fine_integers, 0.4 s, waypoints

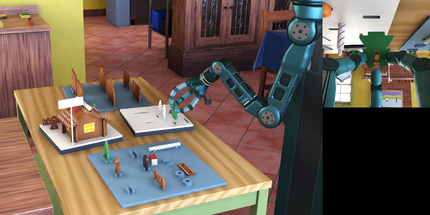R 283 -415 106, 74 -34 -59, 63 67 41, 29, tips 0 -25 153, 23 13 152, -15 8 150. Base. Camera 1558 826 783, -65 -67 -36, -72 69 2
28307,-41465,10563,10053,19529,535,2885,0,-2536,15266,2250,1299,15243,-1458,842,14954,0,0,0

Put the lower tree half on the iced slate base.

27458,-42001,9815,10122,19503,455,1378,0,-1977,15022,1341,994,14941,-1435,817,14940,-16,2,-2
